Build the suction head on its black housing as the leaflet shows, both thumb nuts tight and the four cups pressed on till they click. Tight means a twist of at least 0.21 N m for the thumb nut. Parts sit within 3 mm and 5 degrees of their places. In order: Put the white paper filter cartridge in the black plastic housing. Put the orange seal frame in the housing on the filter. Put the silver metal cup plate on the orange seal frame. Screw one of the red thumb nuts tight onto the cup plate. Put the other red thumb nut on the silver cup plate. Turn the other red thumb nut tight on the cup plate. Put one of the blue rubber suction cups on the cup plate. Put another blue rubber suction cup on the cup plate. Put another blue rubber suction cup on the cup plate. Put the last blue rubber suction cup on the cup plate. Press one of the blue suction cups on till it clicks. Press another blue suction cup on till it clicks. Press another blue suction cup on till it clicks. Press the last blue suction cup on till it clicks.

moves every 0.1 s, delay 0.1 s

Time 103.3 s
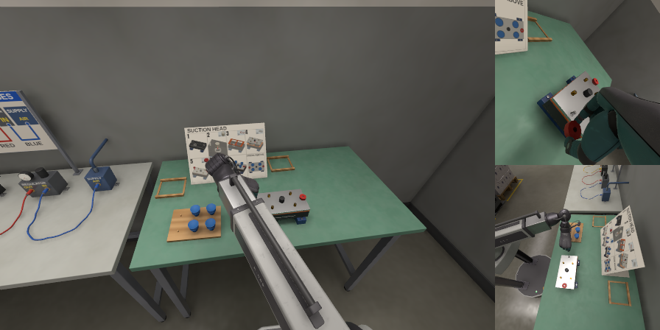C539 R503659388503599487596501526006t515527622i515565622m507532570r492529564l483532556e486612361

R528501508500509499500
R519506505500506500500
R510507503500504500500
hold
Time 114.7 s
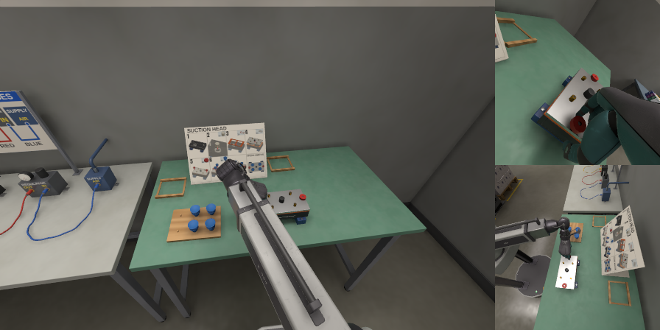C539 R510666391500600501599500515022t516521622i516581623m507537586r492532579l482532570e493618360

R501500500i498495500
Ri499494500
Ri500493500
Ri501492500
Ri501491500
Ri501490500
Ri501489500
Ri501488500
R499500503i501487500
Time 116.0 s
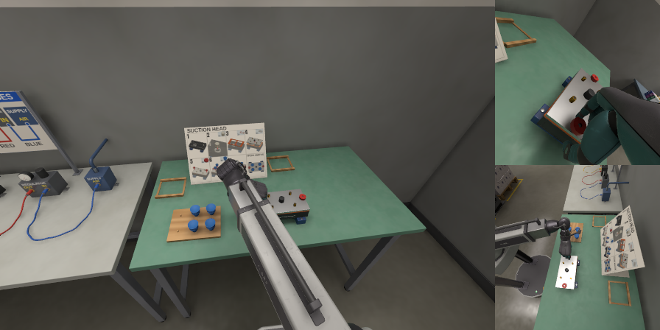C539 R510666392501600501599499514021t515521622i515578623m507537586r492532579l482532570e493618361

R520500494i501482499
R529500517i501488498
R523500532i500502500
R503500528t501501500i499509501
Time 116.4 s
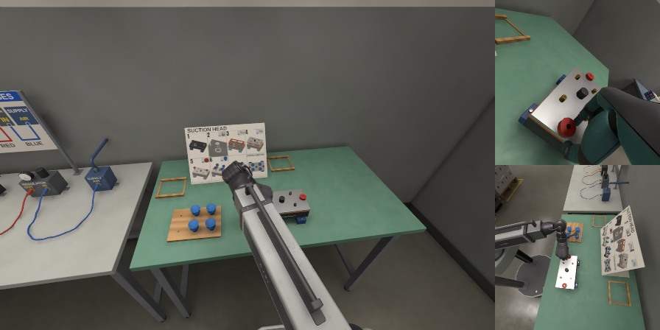C539 R515666388500600501599500514014t516521622i516564622m507537586r492532579l482532570e499618358

R481501508t506511499i499510501
R472501485t504511499
R479500469t501503500i500503500
R499500474i500501500
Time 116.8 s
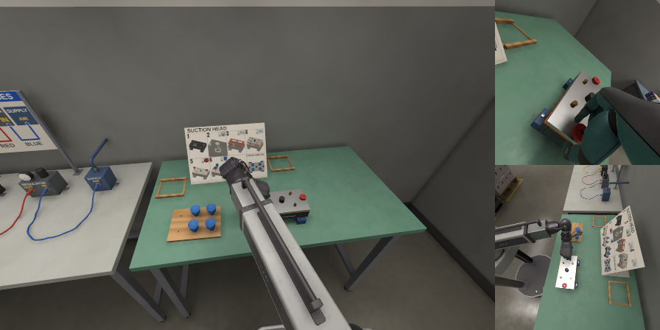C539 R511666392501600501599499514018t515522622i515573623m507537586r492532579l482532570e494618361

R522500494t499498500i500492500
R531500517i500495500
R522500532i500499500
R502500528
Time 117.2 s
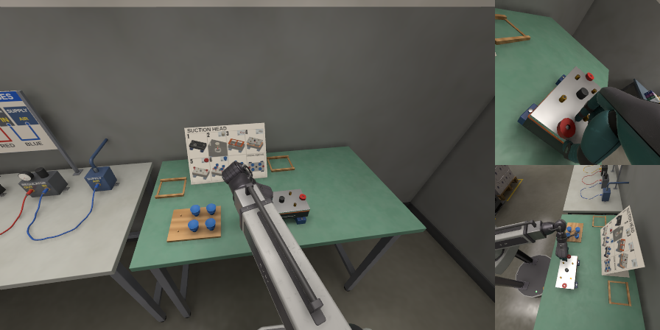C539 R517666389500600501599500514021t514519622i515574623m507537586r492532579l482532570e499618358

R480501509t509511499
R472501486t507512499
R480500469t502504500
R500500474t499500500
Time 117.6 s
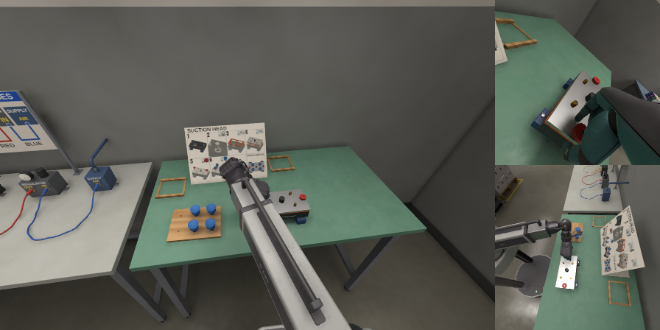C539 R511666392501600501599499514019t516522622i515574623m507537586r492532579l482532570e494618361

R522500494i500492500
R531500518i500495500
R522500532t500499500i500499500
R502500527
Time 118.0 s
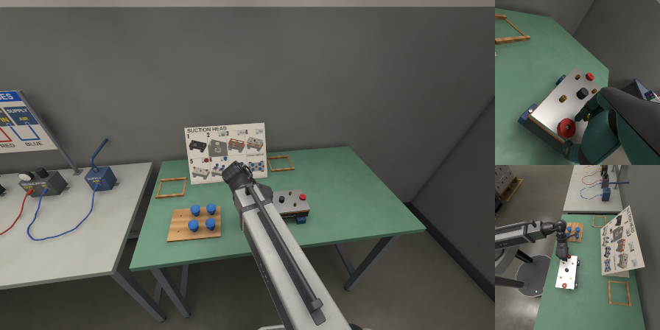C539 R517666389500600501599500514021t513519622i515574623m507537586r492532579l482533570e499618358

R480501509t510511500
R472501486t508512499
R479500470t502504499
R500499474t499500500
